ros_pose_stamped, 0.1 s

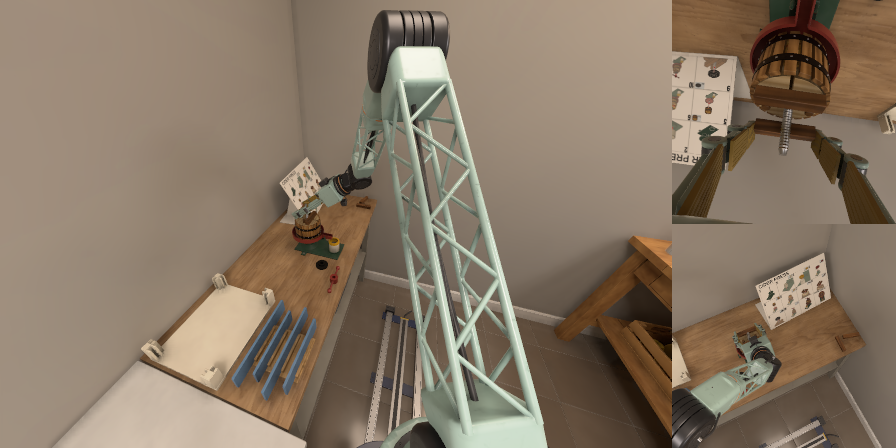R 969 18 1042, 51 61 -61, -77 63 -1, 94. Base. Head -20 36. Camera 62 180 1601, 76 -28 -58, -34 -94 0
pose: {position: {x: 0.9692, y: 0.0178, z: 1.0423}, orientation: {x: -0.386, y: 0.810, z: 0.183, w: 0.401}}
gripper: {position: 0.0943}
base: {forward: 0.0000, left: 0.0000, turn_left: 0.000}
head: {pan: -0.351, tilt: 0.621}

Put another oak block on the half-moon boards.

pose: {position: {x: 0.9662, y: 0.0141, z: 1.0392}, orientation: {x: -0.386, y: 0.813, z: 0.184, w: 0.396}}
gripper: {position: 0.0848}
base: {forward: -0.0001, left: 0.0000, turn_left: 0.000}
